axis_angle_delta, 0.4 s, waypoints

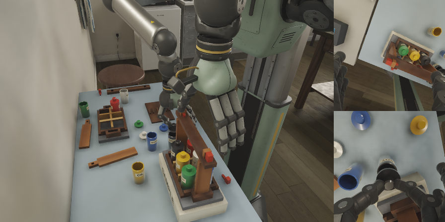R 341 -26 122, -6 4 -100, -82 57 7, 11, tips 0 -16 144, 23 78 145, 0 13 146, -23 78 145. L 455 265 364, 0 0 -100, 9 -100 0, 126, tips 0 76 145, 23 -74 147, 0 -74 147, -23 -74 147. Base. Camera 717 552 657, -42 -71 -57, -86 51 0

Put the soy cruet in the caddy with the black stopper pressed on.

right position: 0.0 0.1 -1.1; rotation: 0.61 -0.56 0.56 0.1; gripper: 0.0; thumb: 0.0 2.1 -1.1; index: 0.0 0.0 0.0; middle: 0.0 -3.2 -1.8; ring: 0.0 0.1 0.0
left position: 0.0 0.0 0.0
base: 0.0 0.0 0.0
